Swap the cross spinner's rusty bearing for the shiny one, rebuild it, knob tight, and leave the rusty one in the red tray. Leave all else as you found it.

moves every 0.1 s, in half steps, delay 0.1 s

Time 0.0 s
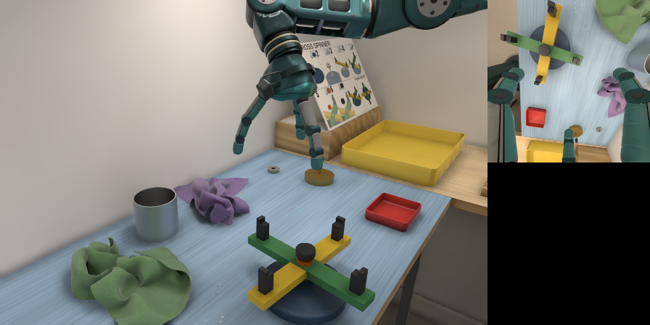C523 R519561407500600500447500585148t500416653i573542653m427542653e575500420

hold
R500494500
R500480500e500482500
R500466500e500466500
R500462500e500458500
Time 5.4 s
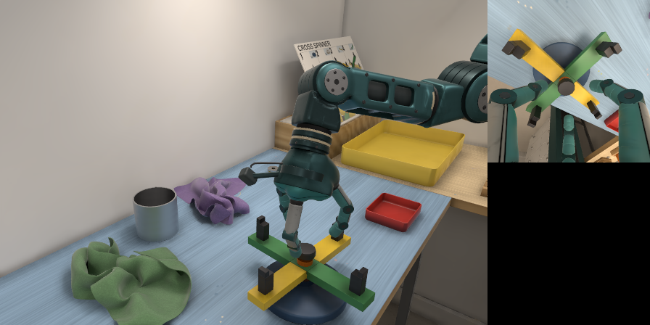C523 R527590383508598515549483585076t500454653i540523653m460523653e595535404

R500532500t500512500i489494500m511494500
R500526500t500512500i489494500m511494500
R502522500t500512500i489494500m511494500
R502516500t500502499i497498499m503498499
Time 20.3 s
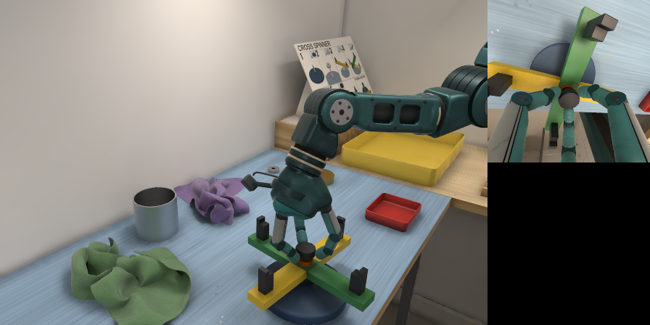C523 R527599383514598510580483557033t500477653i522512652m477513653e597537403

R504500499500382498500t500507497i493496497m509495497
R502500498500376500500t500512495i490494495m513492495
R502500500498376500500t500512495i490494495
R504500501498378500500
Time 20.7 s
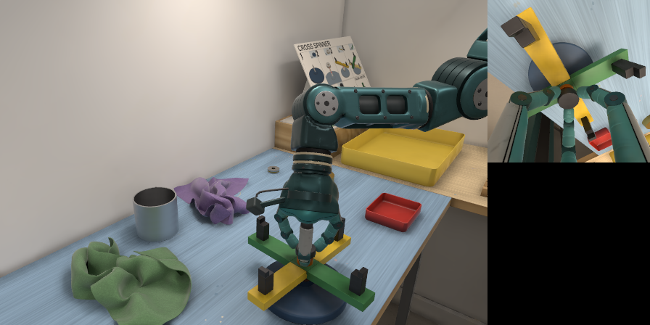C523 R527599383502598518510482598031t500477652i520512652m479512652e593534404

R504498503500378500500t500510496
R502498502500378500500i490494495
R502498502500376498500
R502498502500378498500
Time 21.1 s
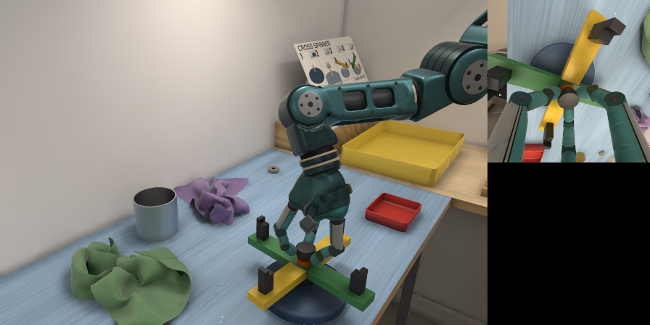C523 R527599383487598512431482570030t500477652i520512652m480512652e587527403

R501498504502378500500
R501498504500378500500
R499498504500376500500
R499498504502376500500t500511496i490493496m510493495
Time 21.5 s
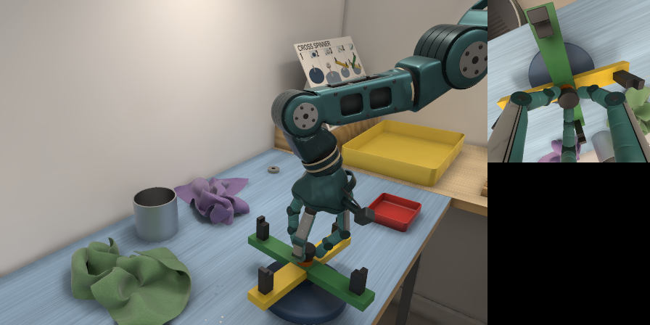C523 R527599383483598498402482490030t500477652i520512652m480512652e582520399

R499498504502378500500t500510496i490493495m510493495
R497498504500378500500t500511496i491493495m510493495
R498498502500376500500i490493495m510493495
R498500502502376502500t500510496i491493495m510493495
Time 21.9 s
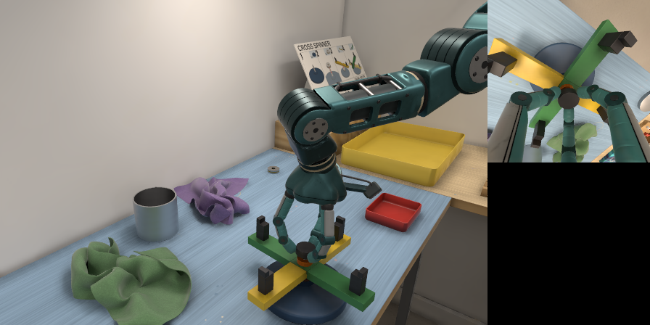C523 R527599383491598485446482418030t500477652i521512652m480512652e583522396

R498498502502378502500i491492496m510493495
R496498499500378502500i491492496m510493495
R496500499500378500500i491492496m510492495
R498498500500378502500i491492495m510492495
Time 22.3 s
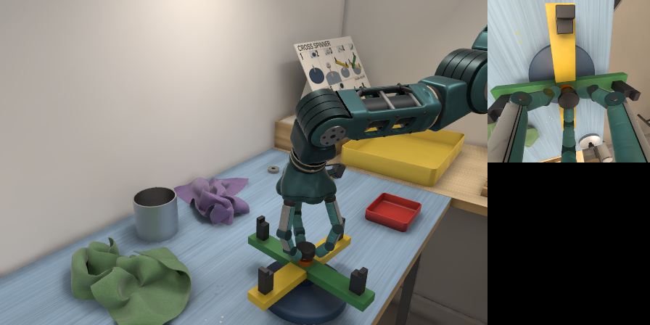C523 R527599383506598483530482406031t500477652i521512652m480512652e590529397

R498498500500378502500i491492495m510492495
R498500498500376500500i491492495m510492495
R498500498500376500500i491492496m510492495
R498498498498386502500i491492495m510492495
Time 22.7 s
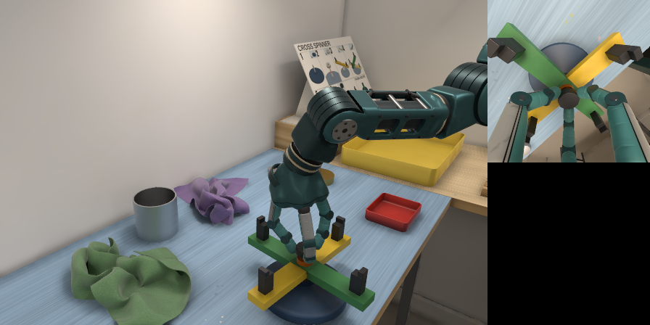C523 R527599383517598494592482464030t500477652i520512652m480512652e596535399

R498498500498426502500i491492495m510492495
Ri491492495m510492495
Ri491492496m510492495
Ri491492496m510492495
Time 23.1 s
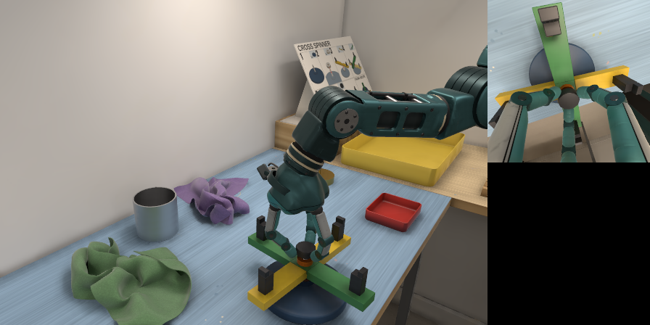C523 R527599383517598501598483507031t500477652i520512652m479512652e598537402

Rt500508497i493494497m508494496
R500498502500508500500t500503499i498498499m503498499
R500498502500514500500t500499500i501500500m499500500
R500498500500516500500t500499500
R500498500500524498500t500498500i502501500m499501500
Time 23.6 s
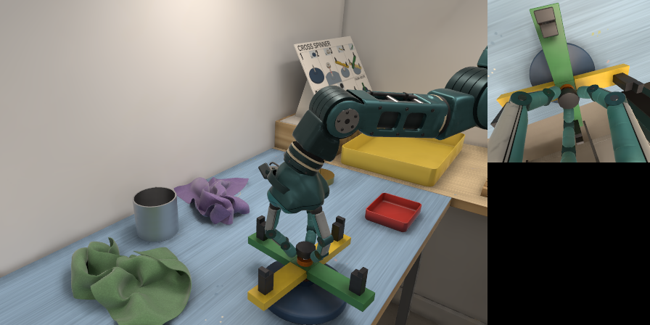C523 R527599383517599500599483502033t500476653i521512652m478513652e598537402

R502500502500560498500t500497500m498501500
R502500502500598498500t500497500i502501500m498501500
R502500502502618498500t500497500
R502500502502624500500
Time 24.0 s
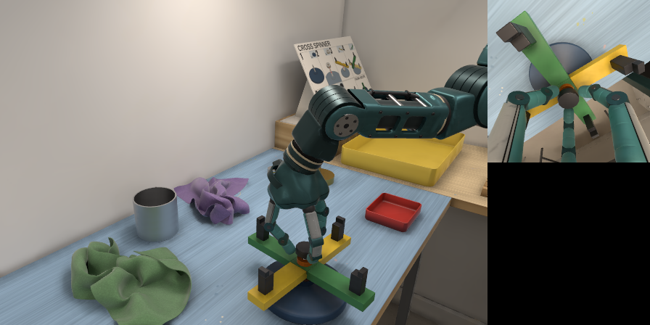C523 R527598383516598493591482463038t500473653i523513652m476514652e597536400

R502500502502624500500m499501500
R502500500500622500500i501501500
R502498500500622500500
R502500500500624500500
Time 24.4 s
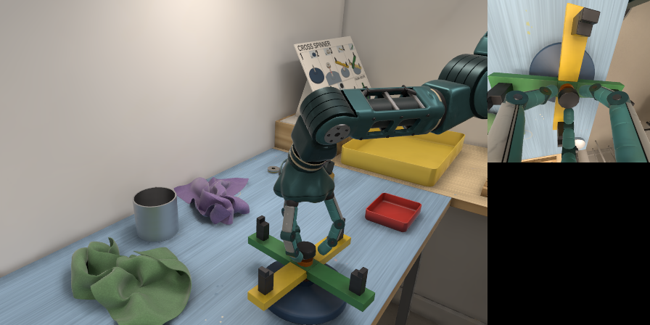C523 R527598383505598483529482406041t500471653i524514652m475514653e592531397

R502500500500624498500
R502500500500622498500
R502498500500622498500
R502498498500622500500
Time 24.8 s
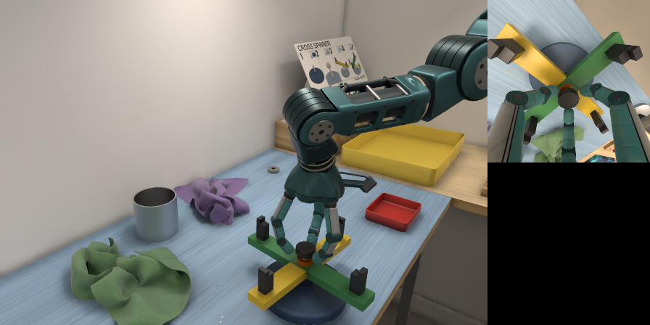C523 R527598383490598485444482419042t500471653i525515652m475515653e585523396

R500498498500624500500
R500500500500624500500
R498498500498622500500
R500500500498622500500
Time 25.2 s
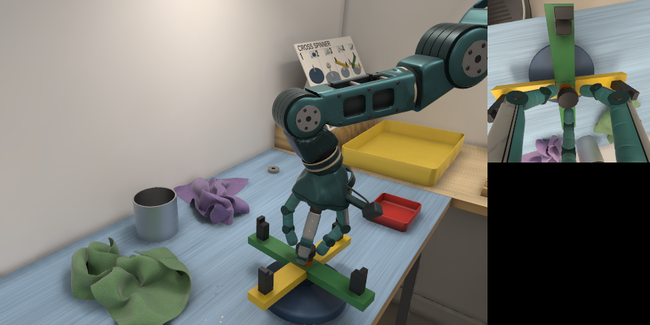C523 R527598383482598499402482492042t500471653i525515652m475515653e582520398

R498500498498622500500
R500502500498624500500
R498500500500624500500
R498500500500622500500
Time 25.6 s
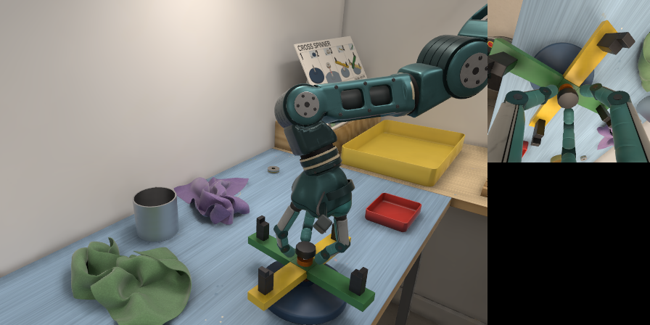C523 R527598383488598513432482571042t500471653i525515652m475515653e585526402

R498500500500622502500
R498500502500622502500
R498500502500624500500
R500500500500622500500
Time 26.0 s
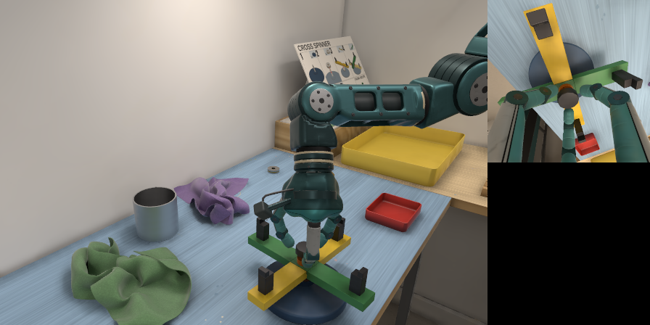C523 R527598383502598518512482598042t500471653i525515652m475515653e592533404

R500502500500622502500
R498500500500614502500
R498500500500574502500
R500500500500528502500
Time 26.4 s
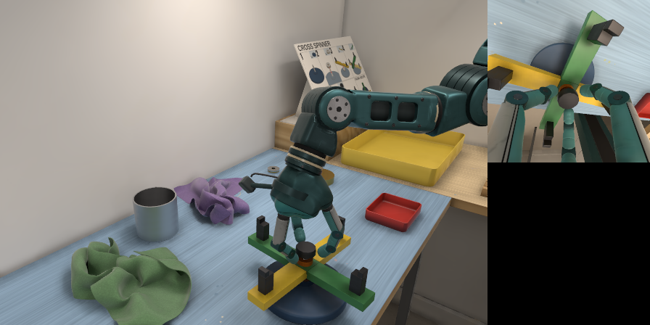C523 R527598383514598511577482561042t500471653i525515652m475515653e597537403

hold
R502500500
Rt500503500i498499500m503498500
R500500500500494500500t500505500i496498500m505497500
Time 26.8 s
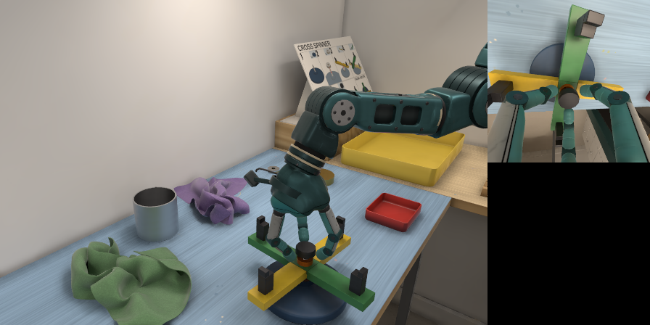C523 R527598383515599507589483543042t500471653i525515652m475515653e598537403

R500502500500486500500t500505500
R500502500500484500500t500505500i496498500m505497500
R502502500500476498500t500500499i496498500m500500499
R504502501500440498500t500502499i497498499m504498498
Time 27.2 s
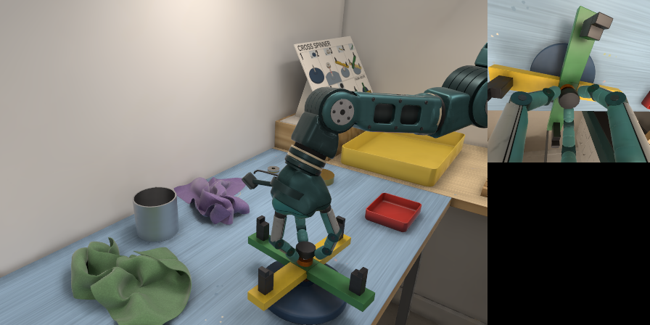C523 R527598383515599509585483550033t500476653i522513653m478513653e597537403

R504502501500402500500t500506497i493496496m509495496
R502500498500382500500t500511496i490494495m512493495
R502498498500378500500t500512496i489494495m512493495
R502498500500376500500
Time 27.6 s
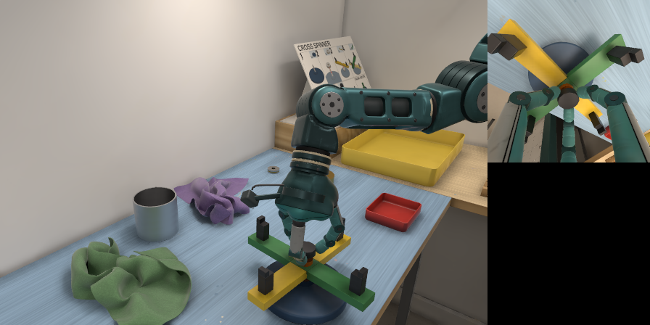C523 R527599383506598517532482593031t500476652i520512652m480512652e595535404

R502498500500376500500
R502498500500378498500t500510496i489493495
R502498502500376498500
R502498502500378500500
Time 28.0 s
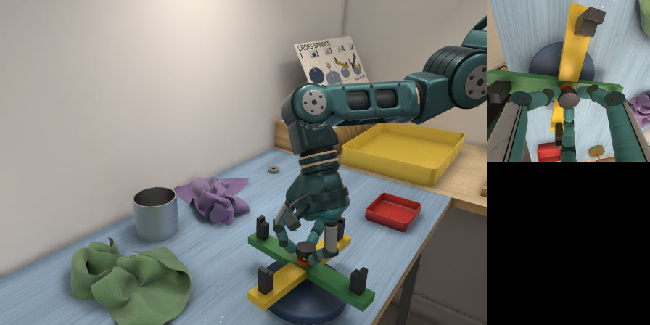C523 R527599383490598515448482583030t500476652i521512652m480512652e588529403

R502498502500378500500
R502498502500378498500
R500498502500376498500
R500498502500378500500
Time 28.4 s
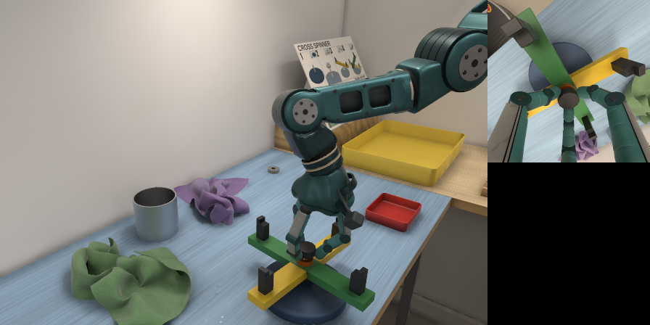C523 R527599383483598502402483512030t500476652i520512652m480511652e582522400

R500498502500376500500
R500498502502378500500
R500498502502376502500
R498498502500378502500t500511496i489492495m510493495
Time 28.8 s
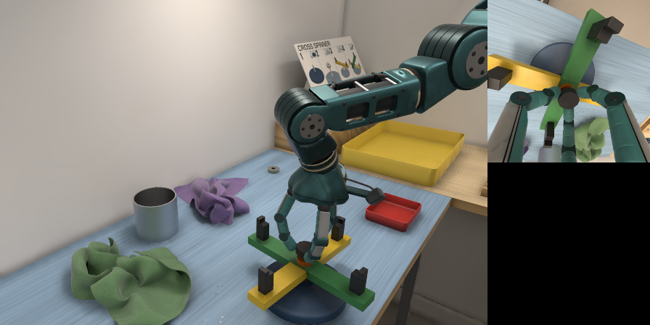C523 R527599383488598488429483432030t500476652i520512652m480512652e582520397

R498498502500378500500i490492495m510493495
R498498502502378500500t500510496i490492495m510493495
R498498500500376502500i489492495m511492495
R498498500500376502500t500510496i489492495m511492495
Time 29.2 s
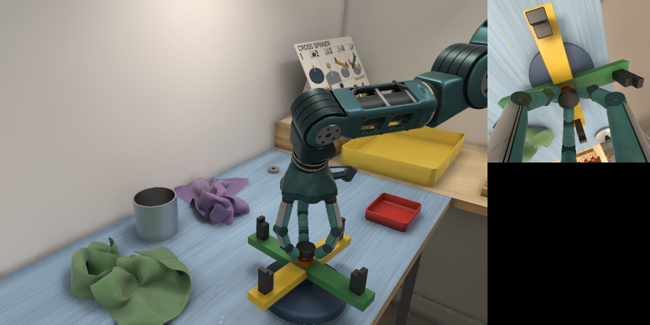C523 R527598383502598483508482402030t500477652i521512652m480512652e588527396

R498498500500378502500i490492495m510492495
R498498500500378500500i490492495m510492495
R498498500500378500500i490492495m510492495
R498500498500378502500i490492495m510492495
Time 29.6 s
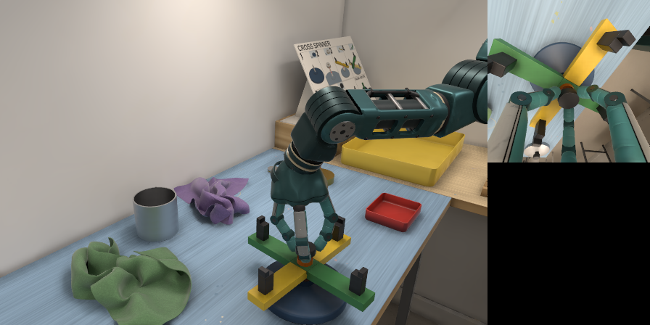C523 R527598383514598489575482436030t500476652i521512652m480512652e595534399

R500498500498384502500i490492495m510492495
R498498500498426502500i490491494m510492495
Ri490491495m510492495
R498498502500496500500i490491495m511492495
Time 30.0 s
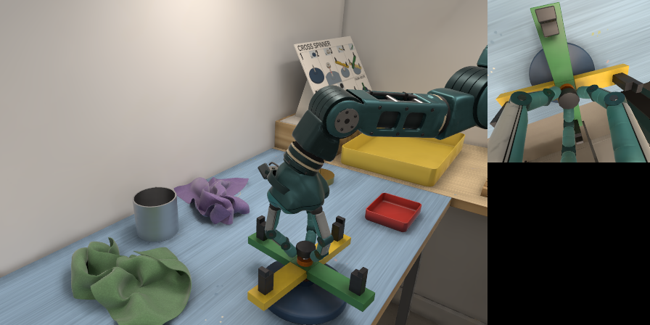C523 R527598383517599501598483506030t500477652i521512652m480512652e598537401

Ri490491495m511492495
Ri490491495m511492495
Rt500508497i492493496m508494496
R500498502500508500500t500503499i497498499m503498499
R500496502500514500500t500499500i501500500m499500500
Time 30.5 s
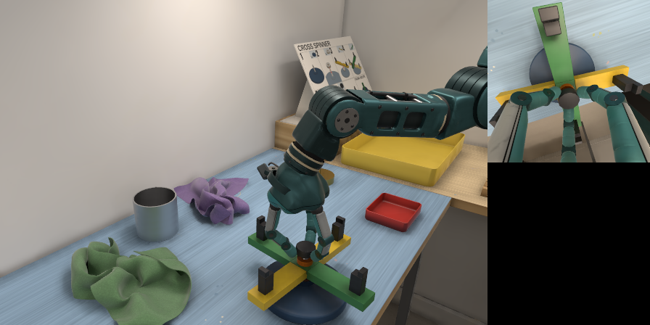C523 R527598383517599501598483507031t500477652i521512652m479512652e598537402

R498496502500518498500t500499500i501501500
R500498500500524498500t500498500i502501500m499501500
R502500502500558498500t500497500i502501500m499501500
R504502503500596498500t500497500i502501500m498501500
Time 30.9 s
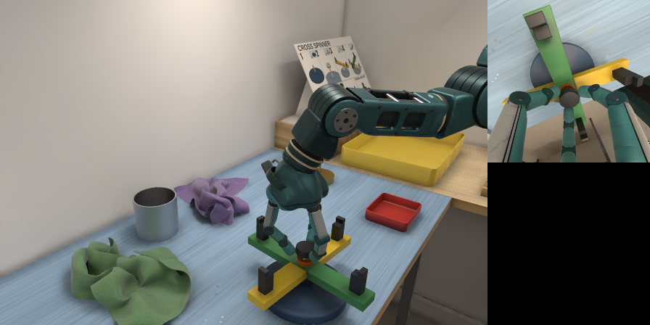C523 R527598383517598498598483490036t500474652i523513652m477513653e597537401

R502500502502616500500t500498500
R502500502502620500500m498501500
R502500502502622500500t500499500
R502500500500622500500
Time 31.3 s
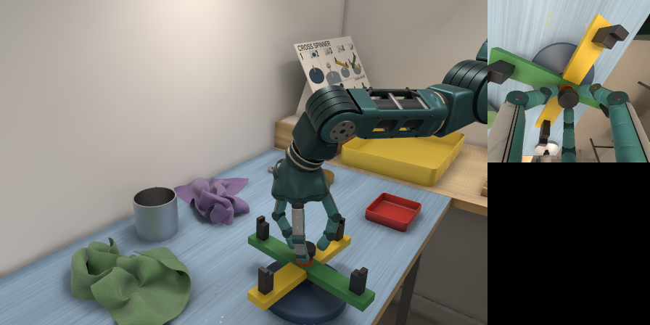C523 R527598384510598486559482421040t500472653i524514653m475514653e595534399

R502500500500620500500t500499500i501500500
R502500500500620498500
R502498500500620498500
R502498500500620498500
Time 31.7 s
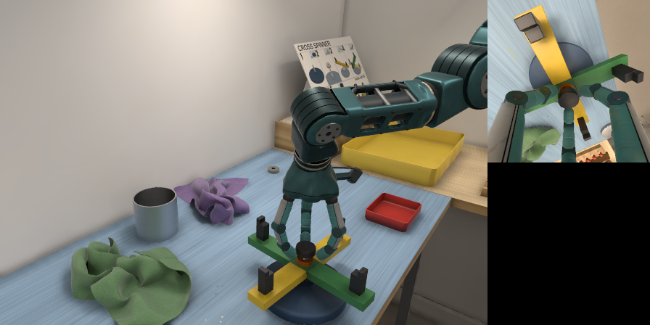C523 R527598383496598483477482404042t500471653i525514653m475515653e589528396

R502500498500620500500
R500500498500620500500
R500498500500620500500
R500498500500620498500
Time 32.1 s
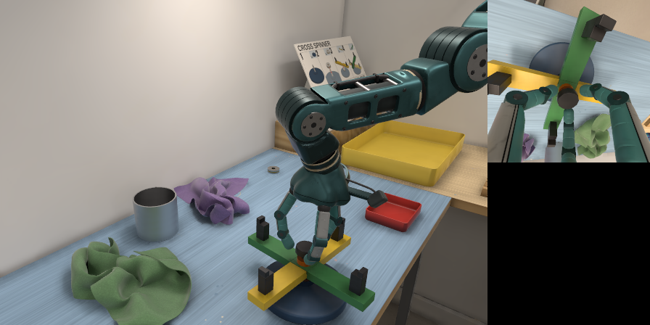C523 R527598383484598492412482455042t500471653i525514653m475515653e583521397

R500500500498620500500
R500500500498620500500
R500500500498620500500
R498500500500622500500
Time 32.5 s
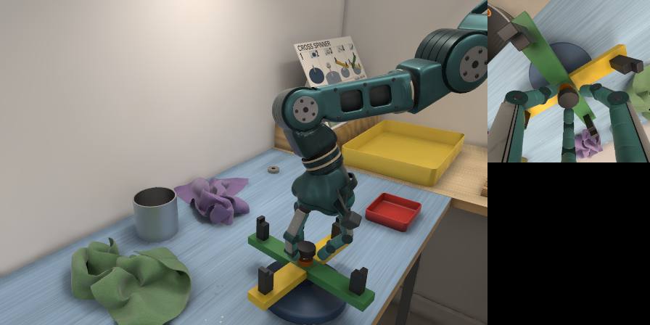C523 R527598383484598507409482538042t500471653i525514653m475515653e583522400

R498500500500622500500
R498500498500620500500
R500500500498620500500
R500502500498620502500
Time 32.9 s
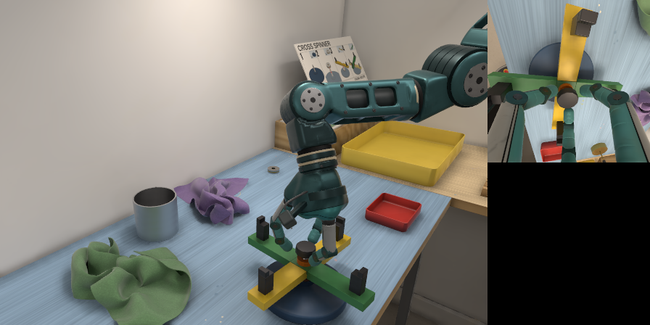C523 R527598383495598517471482594042t500471653i525514653m475515653e588528403

R500500502500620502500
R498500502500620500500
R498500502500620500500
R498500500500612502500
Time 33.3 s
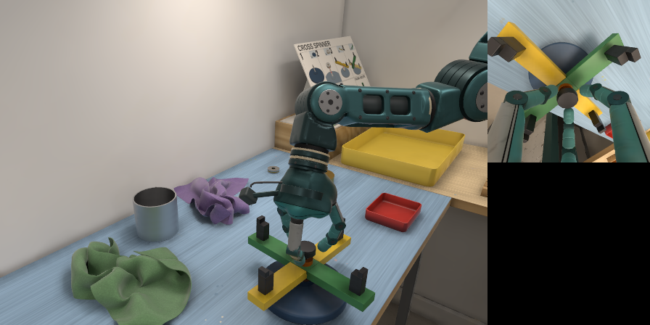C523 R527598384510598515553482583042t500471653i525514653m475515653e594535404

R500500498500572502500
hold
hold
hold
